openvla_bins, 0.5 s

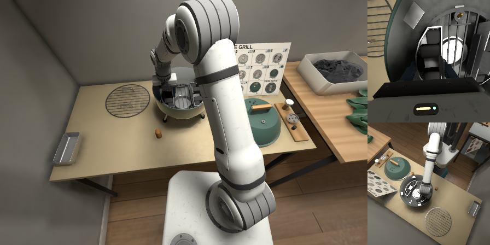R -88 -144 812, 1 53 85, 99 -12 6, 65. Camera 1490, 0 -54 -84

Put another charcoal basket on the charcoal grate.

128 131 134 128 127 129 185
